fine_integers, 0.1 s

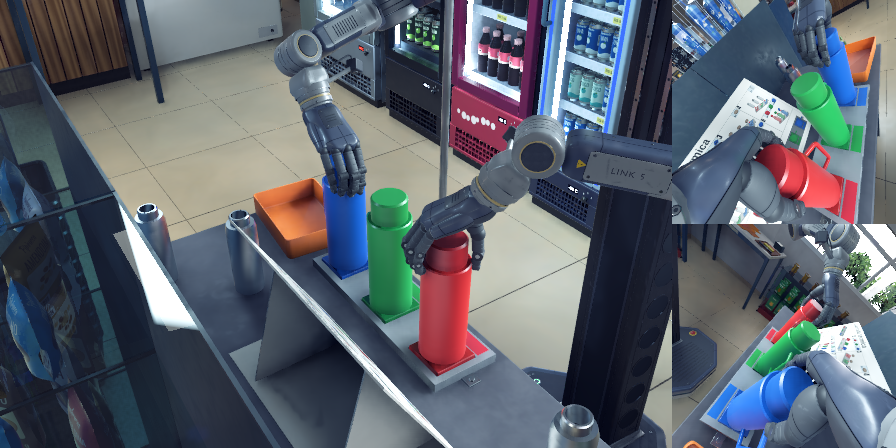R 472 -191 209, 1 0 -100, -7 100 0, 69, tips 14 7 124, 21 91 125, 4 90 125, -13 84 121, -28 86 109. L 454 109 208, 0 -1 -100, -78 63 0, 69, tips 15 -4 124, 21 -88 125, 4 -87 125, -12 -81 121, -28 -83 109. Base. Camera 955 801 844, -35 -75 -55, -89 45 -6
47199,-19128,20872,-1086,31331,-19,6896,1405,652,12421,2091,9095,12528,351,9001,12509,-1285,8379,12141,-2781,8582,10916,45440,10925,20800,13483,-28318,56,6886,1526,-385,12444,2113,-8819,12522,367,-8723,12512,-1241,-8076,12148,-2794,-8299,10901,0,0,0

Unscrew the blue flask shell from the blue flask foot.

47128,-18964,20702,-7579,30429,13,5392,1498,3248,12132,2032,7447,12510,388,8132,12486,-1282,8351,12141,-2781,8586,10914,45470,11021,20656,19425,-24676,-66,5424,1716,-2946,12239,2028,-7269,12451,398,-7776,12342,-1223,-7859,12140,-2792,-8303,10899,0,8,4
